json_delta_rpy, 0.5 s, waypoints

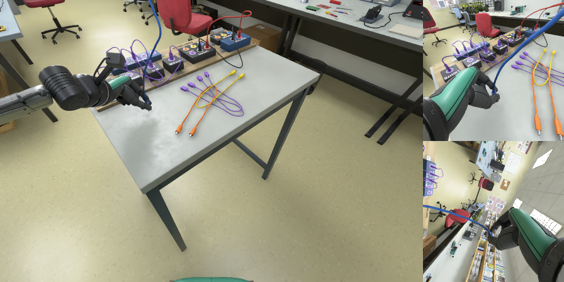R 643 125 460, 91 -31 -29, 34 94 6, 0, tips 14 36 124, 16 58 125, 7 45 63, -10 43 56, -22 42 51. L 597 187 45, 19 -49 -85, -96 -26 -6, 0, tips 15 -37 124, 17 -56 125, 6 -44 66, -10 -41 58, -21 -40 53. Base. Head 0 40. Camera 162 1 401, 64 0 -77, 0 -100 0

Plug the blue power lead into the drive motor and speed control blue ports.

{"right": {"position": {"x": 0.0, "y": -70.0, "z": -20.0}, "rotation": {"roll": 26.2, "pitch": 18.1, "yaw": -11.0}, "thumb": {"thumb_x": 2.0, "thumb_y": 8.0, "thumb_z": -2.5}, "index": {"index_x": 0.9, "index_y": -6.1, "index_z": -2.4}, "middle": {"middle_x": -0.1, "middle_y": 0.1, "middle_z": -0.2}, "ring": {"ring_x": -0.1, "ring_y": 0.1, "ring_z": -0.3}, "little": {"little_x": 0.7, "little_y": -1.0, "little_z": -0.2}}, "left": {"position": {"x": 0.0, "y": 0.0, "z": 60.0}, "rotation": {"roll": -0.3, "pitch": 0.2, "yaw": 0.0}, "thumb": {"thumb_x": 1.8, "thumb_y": -11.9, "thumb_z": -3.9}, "index": {"index_x": 0.9, "index_y": 11.6, "index_z": -3.9}, "middle": {"middle_x": 0.0, "middle_y": -1.0, "middle_z": -2.9}, "ring": {"ring_x": -0.8, "ring_y": -2.1, "ring_z": -2.6}, "little": {"little_x": 0.2, "little_y": -0.5, "little_z": -0.7}}, "base": {"forward": -0.3, "left": 0.3, "turn_left": 0.0}, "head": {"pan": 0.2, "tilt": -0.1}}
